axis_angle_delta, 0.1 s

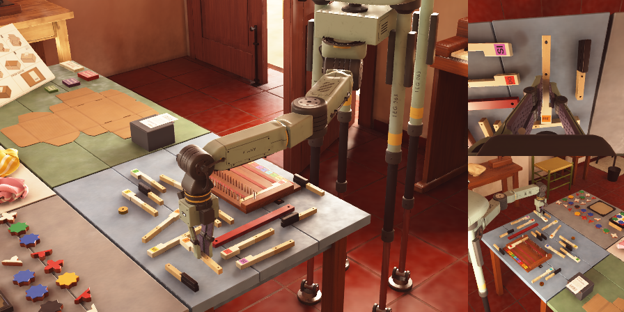R 921 -72 48, 0 0 -100, 91 -41 0, 12. Base. Camera 2043 744 999, -76 -48 -45, -52 85 -3

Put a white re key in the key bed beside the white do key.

position: -2.6 -0.3 3.2; rotation: -0.02 0.03 -1.00 6.0; gripper: 0.0
base: 0.0 0.0 0.0
